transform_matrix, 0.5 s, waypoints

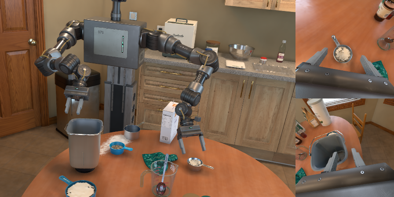R 698 24 260, 78 12 -62, 15 -99 1, 43. L 551 593 88, 58 40 -71, 57 -82 0, 103. Camera 1870 606 868, -91 -18 -38, -23 97 8
right matrix: 0.609 0.152 0.778 0.698 0.098 -0.988 0.117 0.024 0.787 0.005 -0.617 0.260; gripper: 0.043
left matrix: 0.580 0.567 0.585 0.551 0.402 -0.824 0.400 0.593 0.708 0.003 -0.706 0.088; gripper: 0.103

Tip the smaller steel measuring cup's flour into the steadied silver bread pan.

right matrix: 0.612 0.133 0.780 0.716 0.087 -0.991 0.100 0.028 0.786 0.006 -0.618 0.223
left matrix: 0.285 0.915 0.284 0.562 0.649 -0.403 0.646 0.590 0.705 0.000 -0.709 0.084
